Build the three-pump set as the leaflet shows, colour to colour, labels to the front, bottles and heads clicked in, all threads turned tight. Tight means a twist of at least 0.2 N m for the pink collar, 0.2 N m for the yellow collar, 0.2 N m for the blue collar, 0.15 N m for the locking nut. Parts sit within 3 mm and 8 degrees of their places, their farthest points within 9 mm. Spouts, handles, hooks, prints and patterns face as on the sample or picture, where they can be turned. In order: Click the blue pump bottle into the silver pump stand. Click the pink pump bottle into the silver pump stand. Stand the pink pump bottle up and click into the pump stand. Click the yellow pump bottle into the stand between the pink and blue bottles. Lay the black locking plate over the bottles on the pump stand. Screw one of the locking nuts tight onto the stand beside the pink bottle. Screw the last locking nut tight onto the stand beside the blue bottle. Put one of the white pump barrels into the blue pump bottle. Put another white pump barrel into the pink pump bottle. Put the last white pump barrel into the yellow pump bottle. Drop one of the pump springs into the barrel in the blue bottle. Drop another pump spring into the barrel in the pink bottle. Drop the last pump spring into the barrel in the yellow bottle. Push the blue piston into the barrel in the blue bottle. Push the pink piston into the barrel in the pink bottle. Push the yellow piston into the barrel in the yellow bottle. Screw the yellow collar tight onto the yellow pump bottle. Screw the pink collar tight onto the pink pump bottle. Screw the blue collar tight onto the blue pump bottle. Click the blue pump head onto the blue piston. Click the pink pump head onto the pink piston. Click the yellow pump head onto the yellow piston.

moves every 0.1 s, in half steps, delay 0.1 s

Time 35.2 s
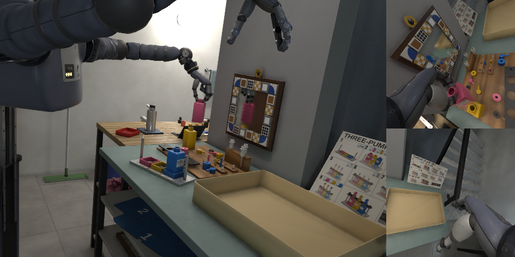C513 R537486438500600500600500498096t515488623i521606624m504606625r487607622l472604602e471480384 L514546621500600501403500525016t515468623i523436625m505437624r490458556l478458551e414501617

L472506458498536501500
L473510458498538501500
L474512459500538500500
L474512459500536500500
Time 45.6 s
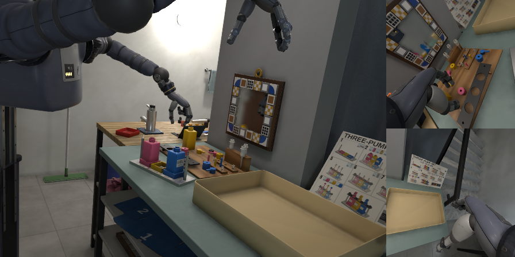C513 R537485438500600500600500498096t515488623i521606624m504606625r487607622l472604602e471480384 L494571598500600500400500498039t515481624i524426626m506426625r490460566l479461560e397496617

L513498525500460500500
L515500524500462500500
L513500525500462500500
L513500525500462500500
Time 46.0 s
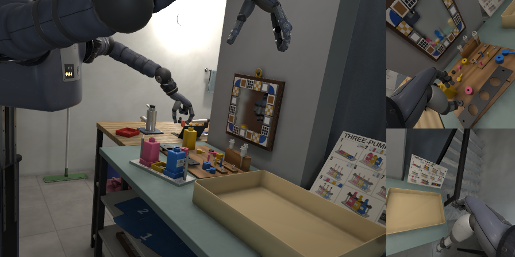C513 R537485438500600500600500498096t515488623i521606624m504606625r487607622l472604602e471480384 L497571604500600500405500470039t515481624i524426626m506426625r490460566l479461560e400497618

L513500525500462500500
L513500525500462500500
L513500525500462500500
L513500525500462500500
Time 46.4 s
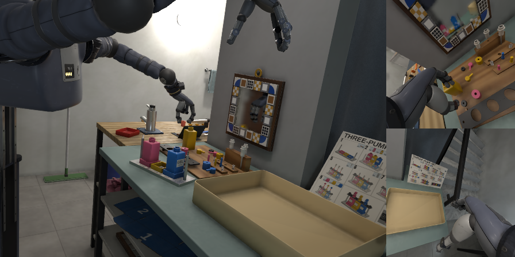C513 R537485438500600500600500498096t515488623i521606624m504606625r487607622l472604602e471480384 L500571609500600500417500444039t515481624i524426626m506426625r490460566l479461560e405499618

L513498525503462501500
L514500522503464501500
L509500518500472500500
L505500509500486500500
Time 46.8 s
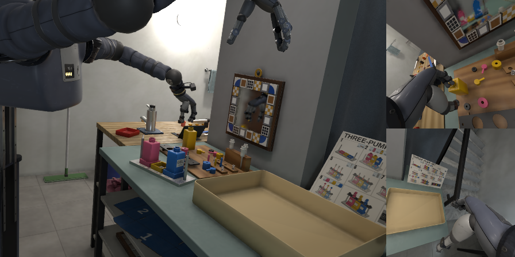C513 R537485438500600500600500498096t515488623i521606624m504606625r487607622l472604602e471480384 L503571614500600500436500423039t515481624i524426626m506426625r490460566l479461560e411502617

hold
hold
hold
L505500513500484500500
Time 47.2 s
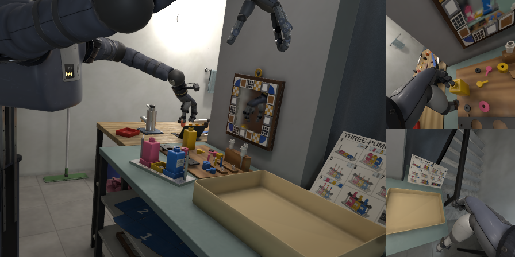C513 R537485438500600500600500498096t515488623i521606624m504606625r487607622l472604602e471480384 L503571615500600500441500419039t515481624i524426626m506426625r490460566l479461560e413503617

L514502527500468500500
L521504536500464500500
L524508542500466500500
L519514535500476500500
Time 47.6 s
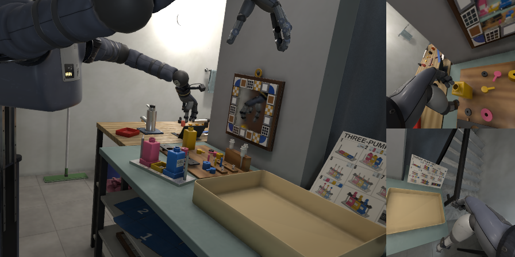C513 R537485438500600500600500498096t515488623i521606624m504606625r487607622l472604602e471480384 L506571620500600500457500410039t515481624i524426626m506426625r490460566l479461560e418505616

L512518523e521502496
L504514512
L502504504502498499500
hold
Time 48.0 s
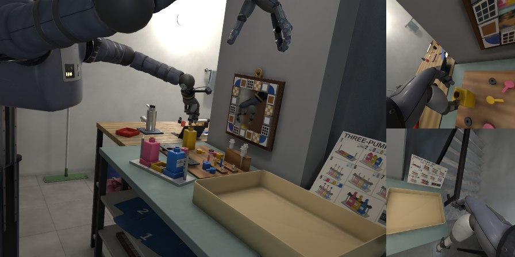C513 R537486438500600500600500498096t515488623i521606624m504606625r487607622l472604602e471480384 L509575626500600500467500406039t515481624i524426626m506426625r490460566l479461560e423506615

L499500498500500500500
hold
hold
hold
Rt517509502i501507497m500503500r500501500
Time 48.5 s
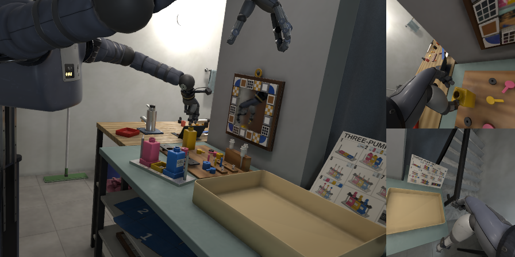C513 R537486438500600500600500498096t515488623i521606624m504606625r487607622l472604602e471480384 L509575626500600500468500405039t515481624i524426626m506426625r490460566l479461560e423506615

Rt548539497i502520490m500516497r499508497l499502499
Rt559569479i504529482m500529491r498521491l496506496
Rt536587459i505530476m500537482r497525486l492512490
Rt497577456m500529481r496526482l491514488
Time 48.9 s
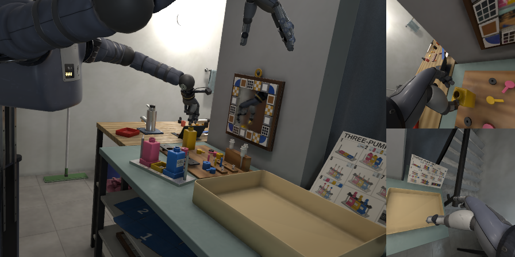C513 R537486438500600500600500498076t574539612i524630611m504630620r486622616l469608600e471480384 L509575626500600500468500405039t515481624i524426626m506426625r490460566l479461560e423506615

Rt480547472l492513487
Rt484520489i500503496r499506495l496505494
Rt491504500i497493507m500493506r500498501l498502497
Rt495489508i491463523m500453523r501473516l500493506
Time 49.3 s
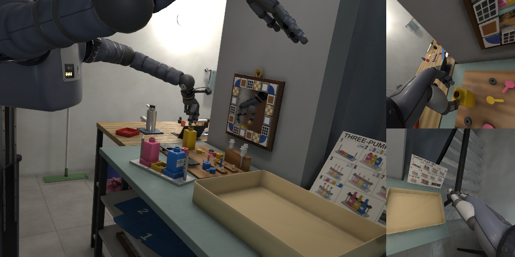C513 R537485438500600500600500498031t561600577i526639602m504652604r483641602l461619590e471480384 L509575626500600500468500405039t515481624i524426626m506426625r490460566l479461560e423506615

Rt489474512i492431525m501409506r503430514l505460515
Rt479461507i496423513m502407465r506408478l513428495
Rt468456495i499450501m502444453r506432452l515432463
Ri499479497m501484469r503473454l504465456
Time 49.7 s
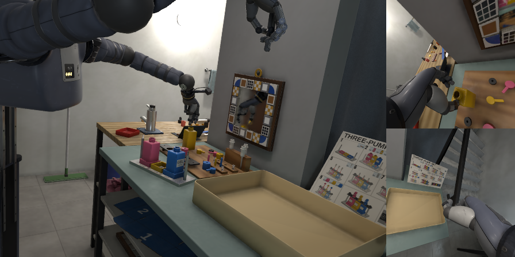C513 R537486438500600500600500498000t542569588i517564628m505549596r488552601l473557598e471480384 L509575626500600500468500405039t515481624i524426626m506426625r490460566l479461560e423506615

Ri500494498m501497491l505493476
Ri500497499m500500494r500500492l503500494
R500500500t498498499i500495499l501500497
R499500503i500496499l501501497
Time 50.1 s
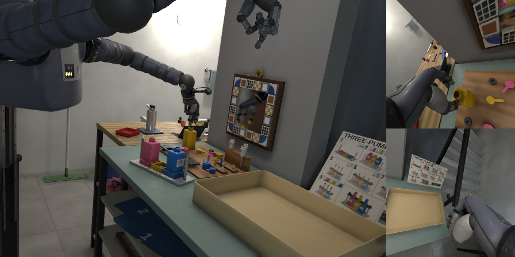C513 R537486438500600500600500498000t522545581i517551625m506543576r490540567l477538562e471480384 L509575626500600500468500405039t515481624i524426626m506426625r490460566l479461560e423506615

R499502507504500500500t499499499
R501506515511500499500i500499500
R503508523515500499500e497502495
R503512532518500500500e497500495
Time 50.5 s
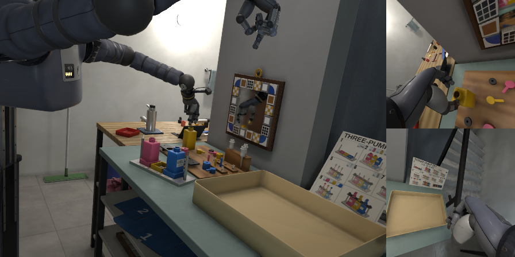C513 R537486441500600505600500498000t521544580i517547624m506544575r490540566l478539560e472481384 L509575626500600500468500405039t515481624i524426626m506426625r490460566l479461560e423506615

R501512540524500499500e500506496
R499514550530500500500e499510494
R497514556536502504500e499512494
R492514563542504507500e498510492
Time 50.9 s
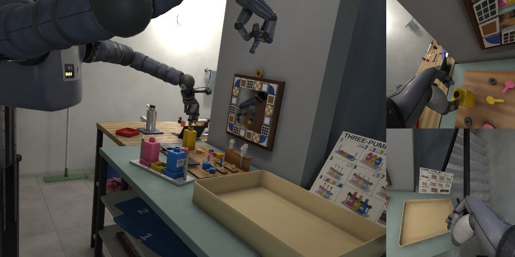C513 R537489450501598521600500498000t521544580i517547624m506544575r490540566l478539560e471482383 L509575626500600500468500405039t515481624i524426626m506426625r490460566l479461560e423506615

R489514569548504509500e497510490
R483510572552504513500e496512488
R479506572558506520500e496516488
R474502575563508526500e496516488
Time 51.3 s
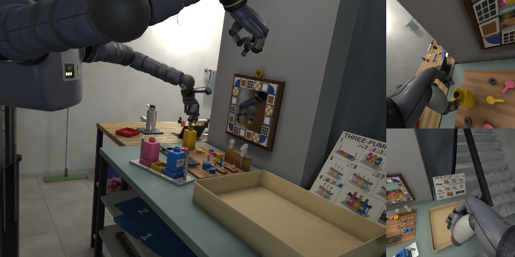C513 R534491468494582557599510496000t521544580i517547624m506544575r490540566l478539560e471484381 L509575626500600500468500405039t515481624i524426626m506426625r490460566l479461560e423506615

R471498574567510533500e496516488
R470490568569512541500e496518488
R468484560572512548500e496520488
R471480552574514556500e495522487
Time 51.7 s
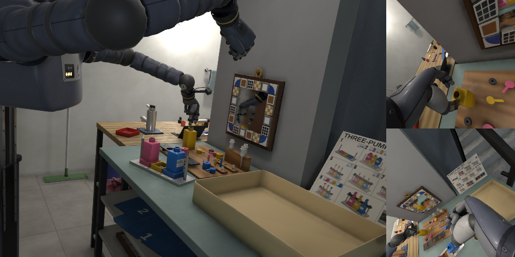C513 R528489483485547587594533499000t521544580i517547624m506544575r490540566l478539560e470488379 L509575626500600500468500405039t515481624i524426626m506426625r490460566l479461560e423506615

R476476540576516564500e491516482
R484478526578516572500e493518486
R491480518577516579500e493520486
R499490512577516586500 L500498500
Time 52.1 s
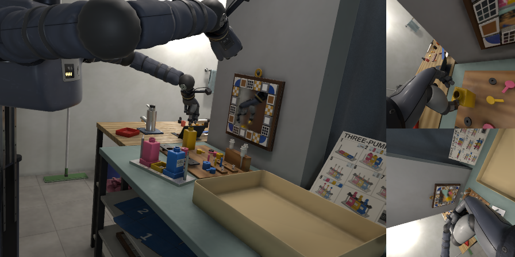C513 R523481493491477597565572523000t521544580i517547624m506544575r490540566l478539560e469492376 L509575626500600500468500405039t515481624i524426626m506426625r490460566l479461560e423506615

R502506512575514592500
R499524516571512594500
R495540521565508595500
R492552524563504594500e515530519
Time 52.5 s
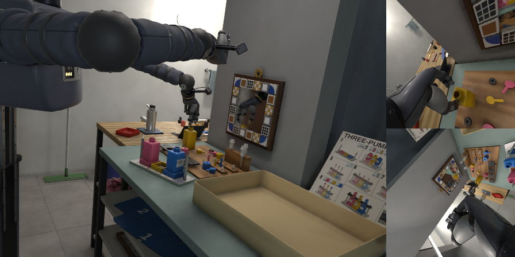C513 R525482495532437571515577562000t521544580i517547624m506544575r490540566l478539560e469496376 L509575626500600500468500405039t515481624i524426626m506426625r490460566l479461560e423506615

R489564526561502595500e517532523
R482570525560500593500e516532526 Le500498500
R479576520557502592500e514530527
R474580516556504590500e512528523
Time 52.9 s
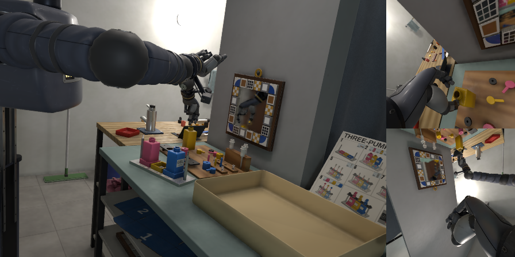C513 R524497500576450543474536589000t521544580i517547624m506544575r490540566l478539560e472503380 L509575626500600500468500405039t515481624i524426626m506426625r490460566l479461560e423507615

R470586511555504588500e510532524
R466584509554506587500e509528522
R463584506553508583500e509526527
R461582503550512578500e508530523
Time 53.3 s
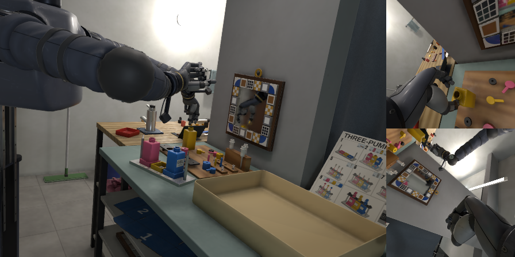C513 R518517501596495527472478593000t521544580i517547624m506544575r490540566l478539560e474509386 L509575626500600500468500405039t515481624i524426626m506426625r490460566l479461560e423506615

R458580497547514572500e507526521
R456574494544514567500e505522522
R455568492541516562500e504524521
R455564492537518557500e504524521
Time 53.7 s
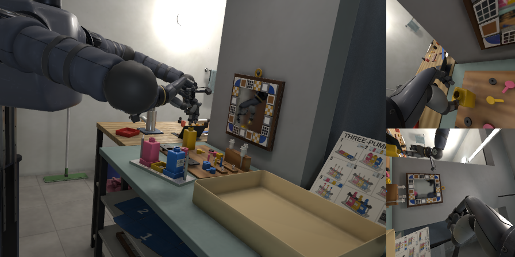C513 R509536501590537523504440580000t521544580i517547624m506544575r490540566l478539560e476515390 L509575626500600500468500405039t515481624i524426626m506426625r490460566l479461560e423506615

R456560489534518552500e504518521
R460552487531520547500e503518519
R461546486528520542500e502520517
R463540485525518534500e501516515
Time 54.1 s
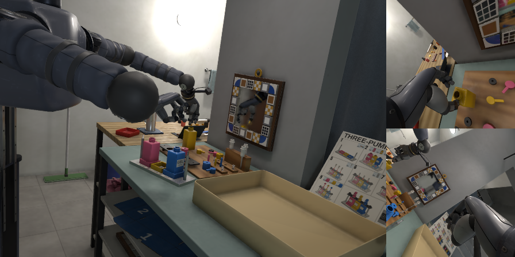C513 R499549498574562525539430559000t521544580i517547624m506544575r490540566l478539560e476520395 L509575626500600500468500405039t515481624i524426626m506426625r490460566l479461560e423506615

R468534485520516530500e499514516
R471528488518516526500e501512515
R476524488516514521500e501510511
R479518491511512517500e501508511
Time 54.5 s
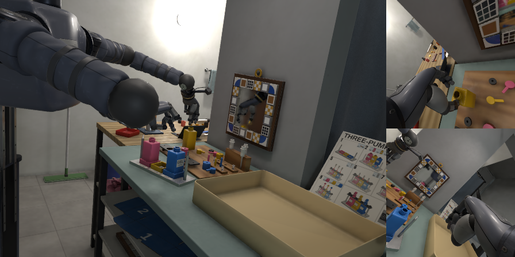C513 R491557496563573527561432542000t521544580i517547624m506544575r490540566l478539560e476523398 L509575626500600500468500405039t515481624i524426626m506426625r490460566l479461560e423506615

R485514492509508513500e499506507
R490510494506506508500e500504504
R495506494503504505500
hold
